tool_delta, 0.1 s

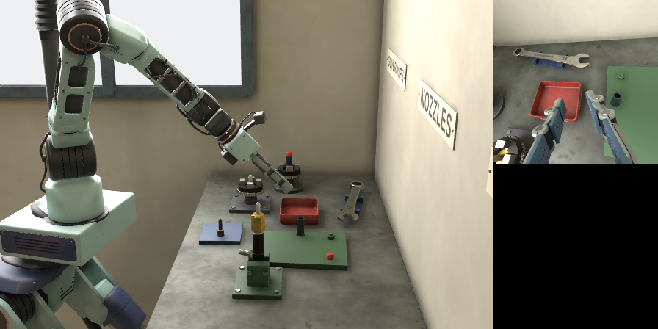R 79 515 1433, 67 72 17, 24 0 -97, 37. Base. Camera 640, 0 31 95, 100 1 0

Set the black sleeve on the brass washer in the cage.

R494547516489504511500 B500500500
